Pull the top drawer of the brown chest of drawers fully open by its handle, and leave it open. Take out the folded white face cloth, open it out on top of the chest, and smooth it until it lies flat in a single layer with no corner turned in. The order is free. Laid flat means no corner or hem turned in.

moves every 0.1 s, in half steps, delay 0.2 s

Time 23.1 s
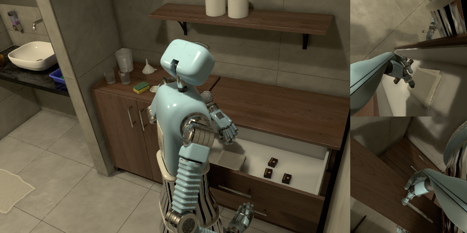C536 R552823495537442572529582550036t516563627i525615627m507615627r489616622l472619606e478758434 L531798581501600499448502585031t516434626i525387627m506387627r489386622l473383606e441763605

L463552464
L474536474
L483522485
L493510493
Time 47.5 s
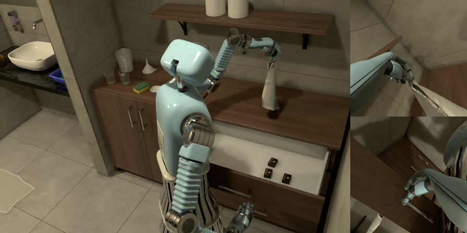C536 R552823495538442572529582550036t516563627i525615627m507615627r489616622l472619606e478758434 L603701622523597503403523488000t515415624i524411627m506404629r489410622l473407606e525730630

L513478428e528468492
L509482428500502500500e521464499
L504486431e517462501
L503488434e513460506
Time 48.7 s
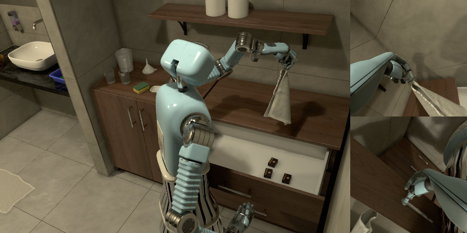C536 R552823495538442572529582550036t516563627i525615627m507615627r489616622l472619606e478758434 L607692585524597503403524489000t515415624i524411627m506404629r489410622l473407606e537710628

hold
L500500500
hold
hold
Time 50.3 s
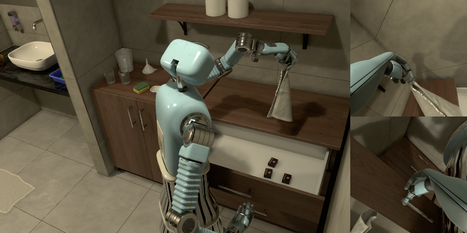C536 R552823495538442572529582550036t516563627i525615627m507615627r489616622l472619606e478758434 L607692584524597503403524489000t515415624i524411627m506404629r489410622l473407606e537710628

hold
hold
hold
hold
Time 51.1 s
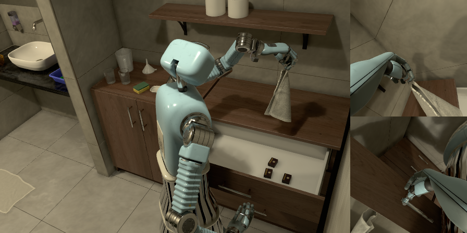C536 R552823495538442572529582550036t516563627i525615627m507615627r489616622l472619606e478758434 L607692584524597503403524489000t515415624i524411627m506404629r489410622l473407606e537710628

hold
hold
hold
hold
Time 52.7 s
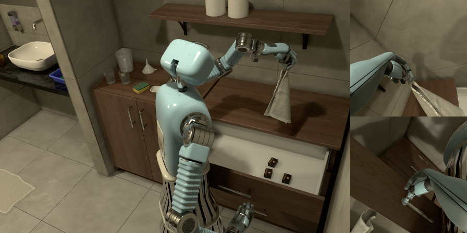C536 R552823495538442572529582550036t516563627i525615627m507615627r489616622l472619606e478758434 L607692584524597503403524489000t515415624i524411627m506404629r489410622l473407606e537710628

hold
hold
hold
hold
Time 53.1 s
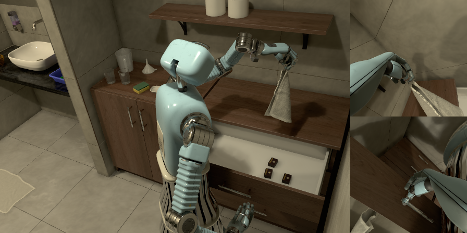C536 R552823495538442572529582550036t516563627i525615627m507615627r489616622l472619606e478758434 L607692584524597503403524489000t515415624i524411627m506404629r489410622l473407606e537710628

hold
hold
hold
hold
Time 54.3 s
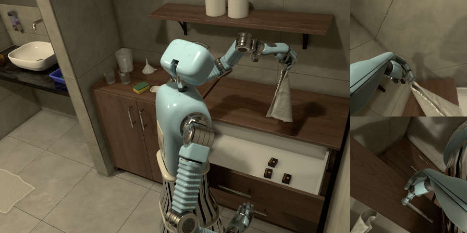C536 R552823495538442572529582550036t516563627i525615627m507615627r489616622l472619606e478758434 L607692584524597503403524489000t515415624i524411627m506404629r489410622l473407606e537710628

hold
hold
hold
hold
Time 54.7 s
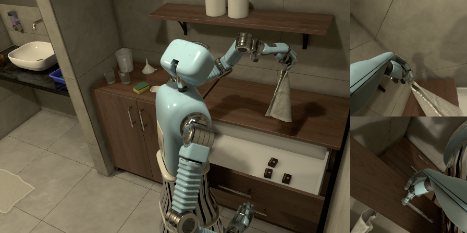C536 R552823495538442572529582550036t516563627i525615627m507615627r489616622l472619606e478758434 L607692584524597503403524489000t515415624i524411627m506404629r489410622l473407606e537710628

hold
hold
hold
hold
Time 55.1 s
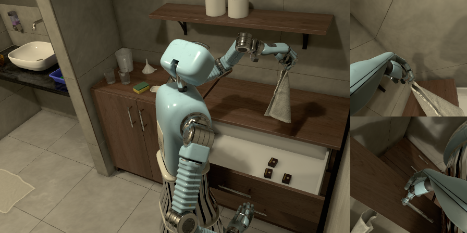C536 R552823495538442572529582550036t516563627i525615627m507615627r489616622l472619606e478758434 L607692584524597503403524489000t515415624i524411627m506404629r489410622l473407606e537710628

L500500500500498500500e499492503
L500502500498494501500e497486507
L498504501498490501500e497482507
L498504501501486502500
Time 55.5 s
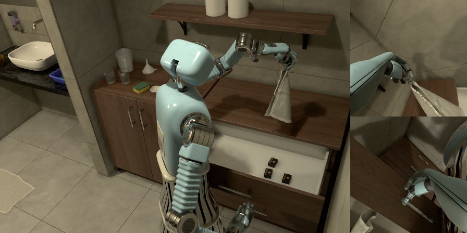C536 R552823495538442572529582550036t516563627i525615627m507615627r489616622l472619606e478758434 L607692584524597503404524488000t515415624i524411627m506404629r489410622l473407606e536708628

L498506501499482503500e506474498
L500510500499478503500e504466502
L499512503499474503500e506462498
L499512503498472504500e512462490
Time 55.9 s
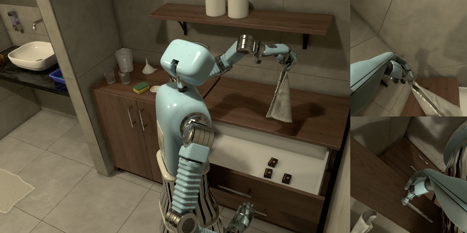C536 R552823495538442572529581550036t516563627i525615627m507615627r489616622l472619606e478758434 L607694585522598505405522476000t515415624i524411627m506404629r489410622l473407606e537703628

L501512502498470504500e516464485
L501512502499470503500e515458483
L501512502499474503500e505444492
L499510503498476504500e500434493
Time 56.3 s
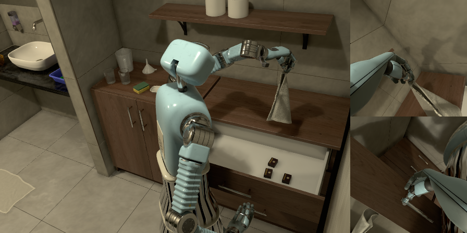C536 R552823495538442572529582550036t516563627i525615627m507615627r489616622l472619606e478758434 L607697585518598509414520453000t514415624i524411627m506404629r489410622l473407606e540694626

L499508503498480504500e501444490
L499504503499484503500e501454490
L498502501501490502500
L498502501500494500500e500486496
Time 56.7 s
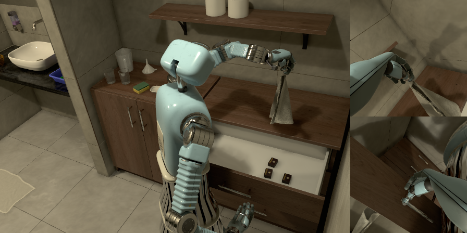C536 R552823495538442572529582550036t516563627i525615627m507615627r489616622l472619606e478758434 L607699586514598510421517441000t514415624i524411627m506404629r489410622l473407606e540682624

Le497488499
hold
hold
hold
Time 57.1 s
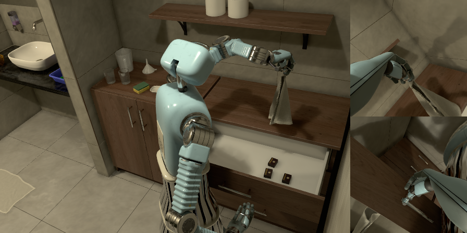C536 R552823495538442572529582550036t516563627i525615627m507615627r489616622l472619606e478758434 L607700586514598511424517438000t514415624i524411627m506404629r489410622l473407606e540680624

hold
hold
hold
hold
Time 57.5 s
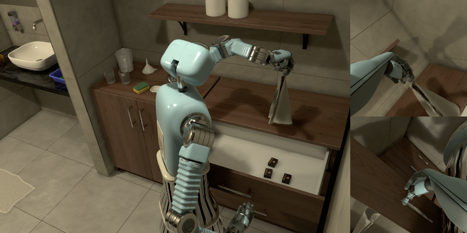C536 R552823495538442572529582550036t516563627i525615627m507615627r489616622l472619606e478758434 L607700586514598511424517438000t514415624i524411627m506404629r489410622l473407606e540680624

hold
hold
hold
hold
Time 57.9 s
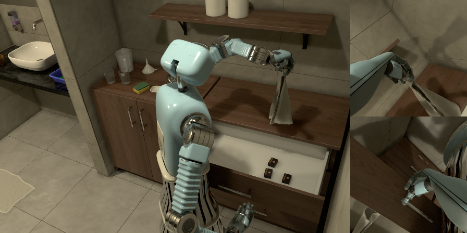C536 R552823495538442572529582550036t516563627i525615627m507615627r489616622l472619606e478758434 L607700586514598511424517438000t514415624i524411627m506404629r489410622l473407606e540680624

L499508503
L499516506e493496507
L495528515e482490516
L492536524e474494526
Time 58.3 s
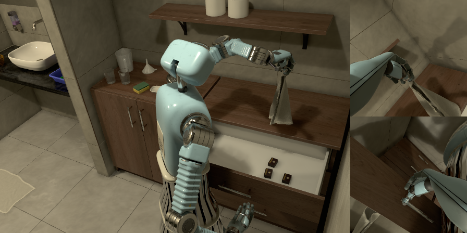C536 R552823495538442572529582550036t516563627i525615627m507615627r489616622l472619606e478758434 L607702587514598511424517438000t514415624i524411627m506404629r489410622l473407606e539680624

L490548537e469510534
L491556549
L487560558
L486556564
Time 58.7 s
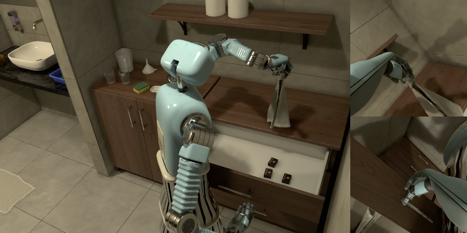C536 R552823495538442572529582550036t516563627i525615627m507615627r489616622l472619606e478758434 L606710593514598511424518438000t514415624i524411627m506404629r489410622l473407606e533682631

L485554566501500502500
L485554569
L485554569
L485554566e441514533
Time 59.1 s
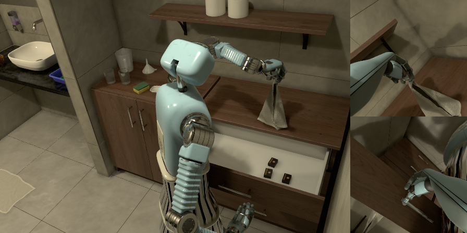C536 R552823495537442572529582550036t516563627i525615627m507615627r489616622l472619606e478758434 L603723607513599511423517438000t514415624i524411627m506404629r489410622l473407606e521688641

L485552566e443510527
L485550566e442512525
L484552567e446510520
L484554567e449508516
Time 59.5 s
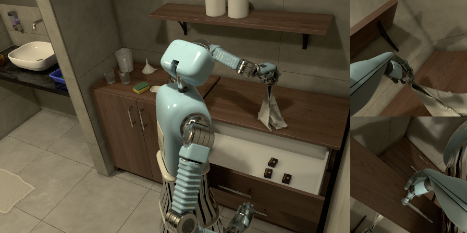C536 R552823495538442572529582550036t516563627i525615627m507615627r489616622l472619606e478758434 L599736624513599511423517438000t514415624i524411627m506404629r489410622l473407606e508691647

Re502498499 L482552568
L480550570498498501500
L479552568
L480546570
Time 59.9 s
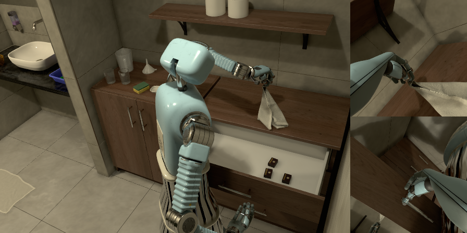C536 R552823495538442572529582550036t516563627i525615627m507615627r489616622l472619606e479758434 L596747637512599511423516438000t514415624i524411627m506404629r489410622l473407606e497694651

L478550569498500501500e467498504
L479548568e473494503
L480544565498500501500e473498503
L479542563
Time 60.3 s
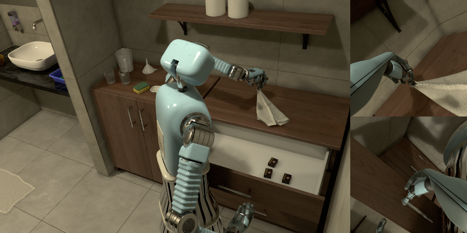C536 R552823495538442572529582550036t516563627i525615627m507615627r489616622l472619606e479758434 L591758653511599509423515438000t514415624i524411627m506404629r489410622l473407606e489693652

L479536563498500501500
L478534559
L481530555499498503500
L482528554
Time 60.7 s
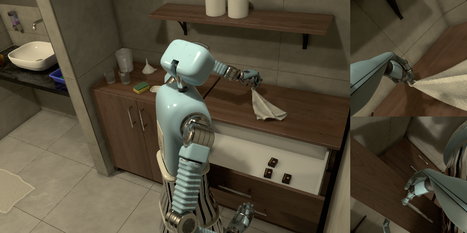C536 R552823495538442572529582550036t516563627i525615627m507615627r489616622l472619606e478758434 L587767667510599508423513438000t514415624i524411627m506404629r489410622l473407606e485694652

L482526554
L480526553500500500500
L481526552498500501500
L482526550
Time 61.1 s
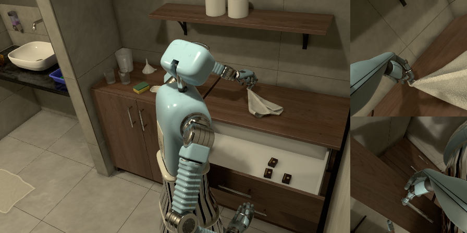C536 R552823495538442572529582550036t516563627i525615627m507615627r489616622l472619606e478758434 L583774679509599507423512437000t514415624i524411627m506404629r489410622l473407606e483696652

L486520542
L488516534
L492510524501500502500
L495506515
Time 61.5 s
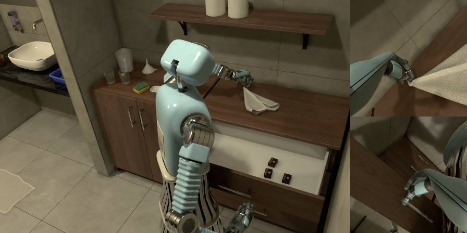C536 R552823495538442572529582550036t516563627i525615627m507615627r489616622l472619606e478758434 L579779690508599506423511437000t514415624i524411627m506404629r489410622l473407606e483698653

L499502506
hold
hold
hold
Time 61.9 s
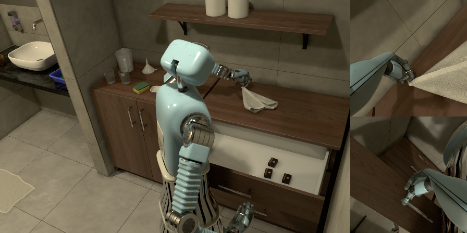C536 R552823495538442572529582550036t516563627i525615627m507615627r489616622l472619606e478758434 L578780692508599507423510437000t514415624i524411627m506404629r489410622l473407606e483699653

hold
hold
R497492492502500503500
R496484483502500506500
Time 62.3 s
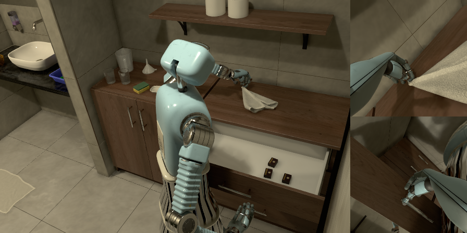C536 R552823495538442572529582550036t516563627i525615627m507615627r489616622l472619606e478758434 L578780692508599507423510437000t514415624i524411627m506404629r489410622l473407606e483699653

R493472467504498510500
R490458454507498515500
R487444439508498521500
R486432430509496525500
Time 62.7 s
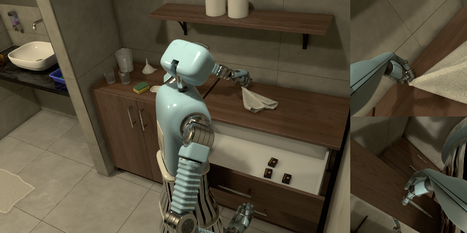C536 R551818490541443571523582552036t516563627i525615627m507615627r489616622l472619606e477752427 L578780692508599507423510437000t514415624i524411627m506404629r489410622l473407606e483699653

R491428442511496529500
R501430461513496532500
R517434494515494535500
R531436526517494541500
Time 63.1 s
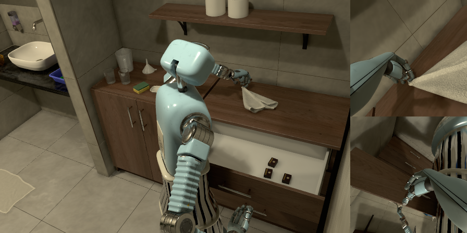C536 R550802476552448568502580559036t516563627i525615627m507615627r489616622l472619606e478735414 L578780692508599507423510437000t514415624i524411627m506404629r489410622l473407606e483699653

R544440555517494546500e578456467
R554444577517494549500 L500500500
R560446587518492550500
R561444592518492550500
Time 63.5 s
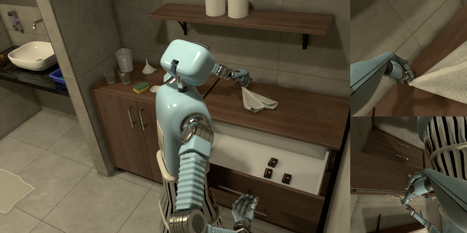C536 R558790485564458565477570568036t516563627i525615627m507615627r489616622l472619606e495725407 L578780692508599507423510437000t514415624i524411627m506404629r489410622l473407606e483699653

R563444591516492551500
R561444589516492551500
R563444591516492551500
R564442592516492551500
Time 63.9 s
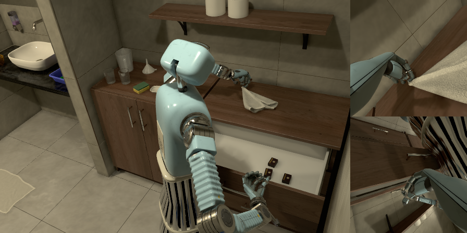C536 R572779505573477564450545574036t516563627i525615627m507615627r489616622l472619606e517724408 L578780692508599507423510437000t514415624i524411627m506404629r489410622l473407606e483699653

R565442591518492550500
R564444589518492550500
R563446591516492551500
R557452594513494551500
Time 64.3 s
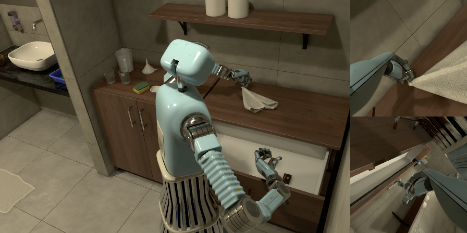C536 R586767525575497567434512574036t516563627i525615627m507615627r489616622l472619606e538728417 L578780692508599507423510437000t514415624i524411627m506404629r489410622l473407606e483699653

R544462598508500550500
R530474602503504550500
R516488606498510549500
R503498609491514546500
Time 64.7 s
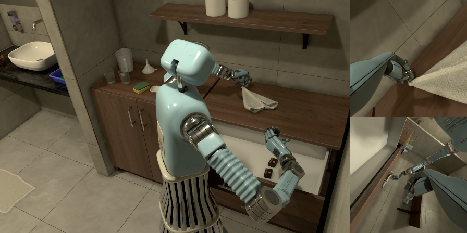C536 R597759546570520569434479573036t516563627i525615627m507615627r489616622l472619606e555732431 L578780692507599507423510437000t514415624i524411627m506404629r489410622l473407606e483699653

R496506612489514545500
R491512612487516546500
R489514614485516547500
R490514615484516546500
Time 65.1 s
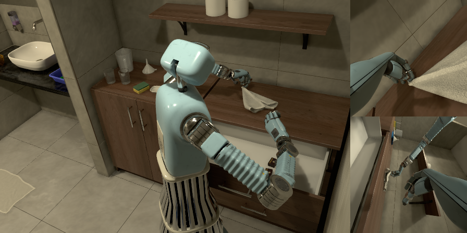C536 R598761570564549560453463580036t516563627i525615627m507615627r489616622l472619606e566734447 L578780692508599507423510437000t514415624i524411627m506404629r489410622l473407606e483699653

R490514615484516546500
R490514615486516545500
R492514614486516545500
R492516614485516547500
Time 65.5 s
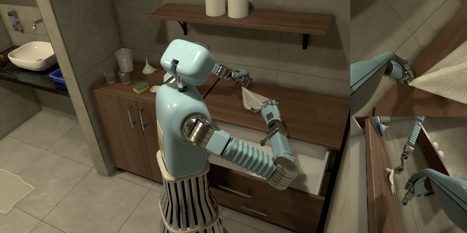C536 R596765594548575545478461589036t516563627i525615627m507615627r489616622l472619606e577732471 L578780692507599507423510437000t514415624i524411627m506404629r489410622l473407606e483699653

R492516614486514545500e507470631
R493514609486514542500
R495512593489514538500
R495512574491510530500
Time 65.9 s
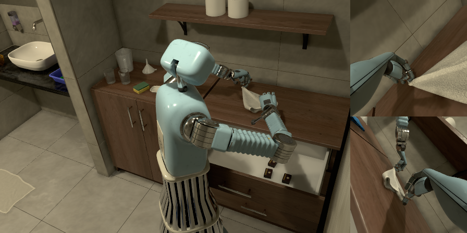C536 R594770619522592532501467595036t516563627i525615627m507615627r489616622l472619606e579724499 L578780692508599507423510437000t514415624i524411627m506404629r489410622l473407606e483699653

R496508553494506520500
R500502533498506511500
hold
R499500503
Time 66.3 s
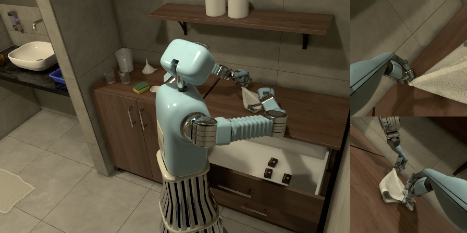C536 R592772633504597524514475596036t516563627i525615627m507615627r489616622l472619606e577714516 L578780692508599507423510437000t514415624i524411627m506404629r489410622l473407606e483699653

hold
R500500500
hold
R500500500498500501500
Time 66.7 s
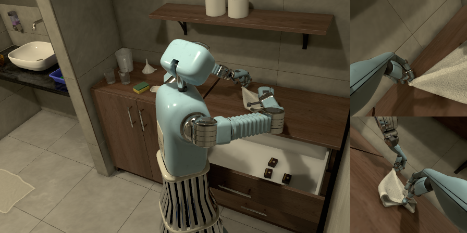C536 R592772634504597524515476596036t516563627i525615627m507615627r489616622l472619606e576715516 L579780692508599507423510437000t514415624i524411627m506404629r489410622l473407606e483699653

R496506505494498502500
R496512509489498502500
R500518512488500500500
R503524512488500500500
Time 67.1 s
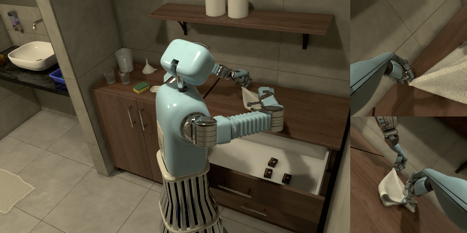C536 R592774635502598521515479597036t516563627i525615627m507615627r489616622l472619606e575708521 L579780692508599507423510437000t514415624i524411627m506404629r489410622l473407606e483699653

R502530506491500501500e483528518
R500532500
R498522501
R500514500
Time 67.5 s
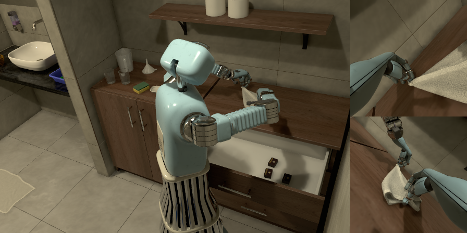C536 R592780636502599514515486598036t516563627i525615627m507615627r489616622l472619606e572711526 L578780692508599507423510437000t514415624i524411627m506404629r489410622l473407606e483699653

R501506502
hold
R498500501
R500500500t500504499i500495500m500495500r500495500l500495500
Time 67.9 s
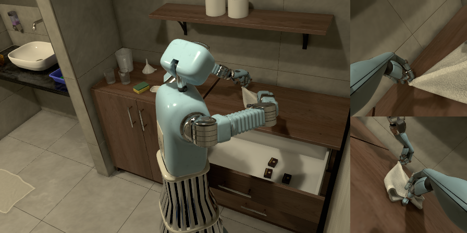C536 R592783637502599514515486598035t516563627i525615627m507615627r489616622l472619606e571714526 L578780692508599507423510437000t514415624i524411627m506404629r489410622l473407606e483699653

hold
Rt500504499i500495500m500495500r500495500l500495500
Rt500504502i500495500m500495500r500495500l500495500
Rt500504500i500495500m500495500r500495500l500495500
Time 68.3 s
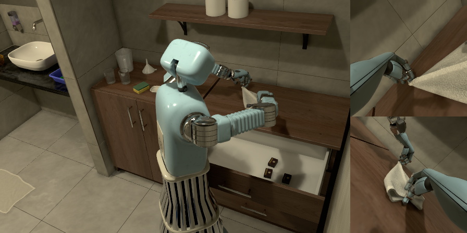C536 R592783637502599514515486598028t516567626i525611627m507611627r489612622l472614606e571714527 L578780692508599507423510437000t514415624i524411627m506404629r489410622l473407606e483699653

Rt500505499i500495500m500495500r500495500l500495500
Ri500495500m500495500r500495500l500495500
Ri500495500m500495500r500495500l500495500
Rt500501500i500495500m500495500r500495500l500495500
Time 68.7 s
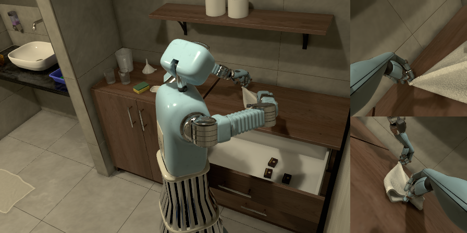C536 R592783637502599514515486598017t516572626i525605627m507605627r489605622l472608606e571714527 L578780692508599507423510437000t514415624i524411627m506404629r489410622l473407606e483699653

Rt500500499i500494500m500495500r500495500l500495500
Rt500501500i500494500m500495500r500495500l500495500
Rt500505500i500494500m500495500r500495500l500495500
Ri499494500m500495500r500495500l500495500
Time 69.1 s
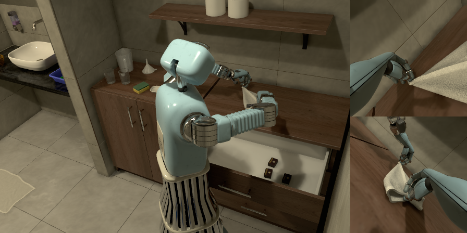C536 R592783637502599514515486598008t516575626i525599627m507599627r489599623l472602606e571714527 L578780692508599507423510437000t514415624i524411627m506404629r489410622l473407606e483699653

Ri499494500m500494500r500495500l500495500
Rt500499500i500495500m499494500r500495500l500495500
Rt500505498i499497499m499498499
Rt501514495i498494497m499496498
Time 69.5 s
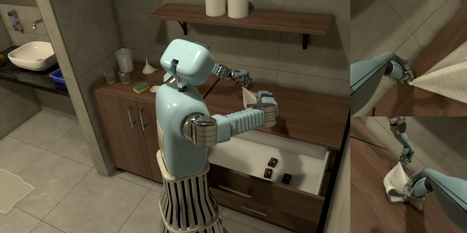C536 R592783637502599514515486598000t516577627i525593628m507594628r489593622l472595606e571714527 L578780692508599507423510437000t514415624i524411627m506404629r489410622l473407606e483699653

Rt502520492i497491496m500495497
Rt502521492i497489496m500493498
R499494498i498489496
R499486498m499492497
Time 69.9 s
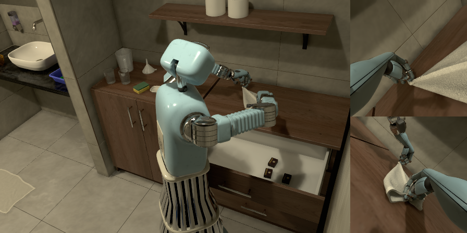C536 R592783637502599514515486598000t516580625i524592627m507594627r489590622l473593606e571714527 L578780692508599507423510437000t514415624i524411627m506404629r489410622l473407606e483699653

R498476497t503521491i498487496m499489497
R497468495i496487496
R497464495
R498466494
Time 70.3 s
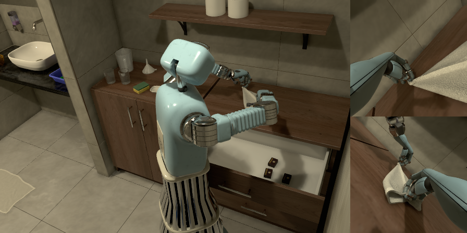C536 R592779636502599514515486598000t516581626i526591627m507595628r489590622l473593606e572708526 L578780692508599507423510437000t514415624i524411627m506404629r489410622l473407606e483699653

R497474495t503521490e506466501
R498484497i499487495e503476501
R499492498e500488500
hold
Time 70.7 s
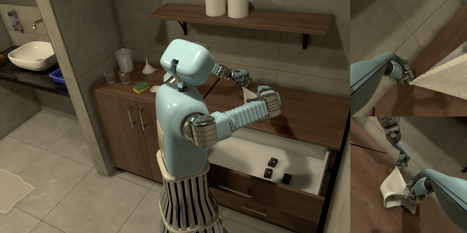C536 R591773636502599514515486598000t514581626i523592627m507594628r489590622l473593606e573701526 L578780692508599507423510437000t514415624i524411627m506404630r489410622l473407606e483699653

R499498498
hold
Ri496489496
hold
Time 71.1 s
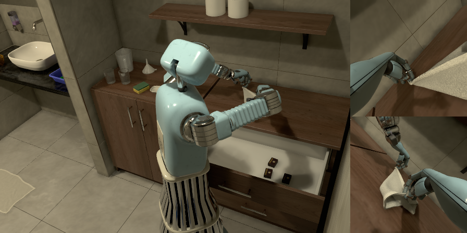C536 R591772636502599514515486598000t515581626i526590627m508595628r489590622l473593606e573700526 L578780692508599507423510437000t514415624i524411627m506404630r489410622l473407606e483699653

hold
R499498498
hold
R499498498
